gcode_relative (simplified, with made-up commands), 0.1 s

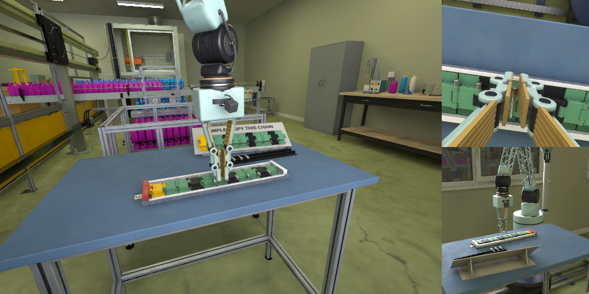R 384 -472 65, 2 -2 -100, -1 100 -2, 9. Camera -152 -304 324, 91 -29 -31, -31 -95 -3

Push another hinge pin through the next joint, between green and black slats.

G91 G1 X-12.3 Y14.1 Z-6.7 A0.0 B0.0 C0.0 S0.4
